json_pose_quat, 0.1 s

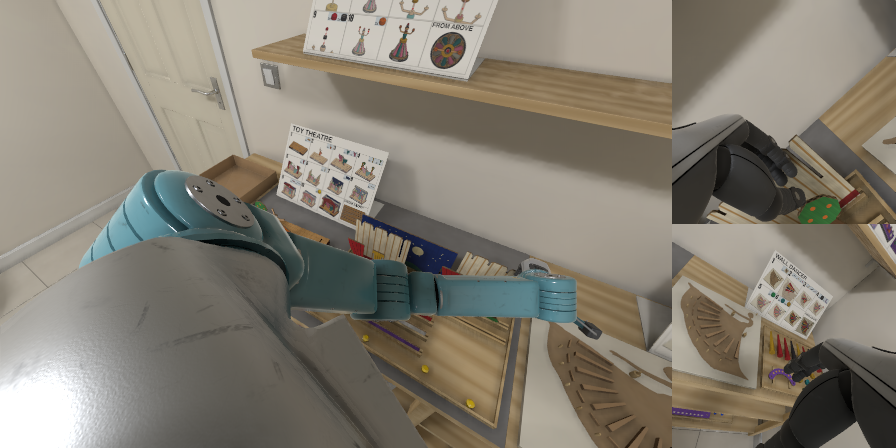R 395 -340 1074, 0 0 -100, 100 0 0, 96, tips 15 -12 123, 21 106 124, 4 106 125. L 619 143 926, 19 10 -98, -86 -47 -21, 13, tips 15 -33 125, 21 -61 125, 5 -61 126. Base. Head 60 45. Camera 74 70 1487, 35 61 -71, 87 -50 0
{"right": {"position": [0.395, -0.340, 1.074], "rotation": [0.000, -0.707, -0.707, 0.000], "gripper": 0.096, "thumb": [0.015, -0.012, 0.123], "index": [0.021, 0.106, 0.124], "middle": [0.004, 0.106, 0.125]}, "left": {"position": [0.619, 0.143, 0.926], "rotation": [0.091, -0.855, 0.507, -0.054], "gripper": 0.013, "thumb": [0.015, -0.033, 0.125], "index": [0.021, -0.061, 0.125], "middle": [0.005, -0.061, 0.126]}, "base": [0.000, 0.000, 0.000], "head": [1.046, 0.792]}

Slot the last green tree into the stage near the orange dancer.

{"right": {"position": [0.395, -0.339, 1.074]}, "left": {"position": [0.611, 0.139, 0.912], "gripper": 0.014, "thumb": [0.015, -0.032, 0.125]}}
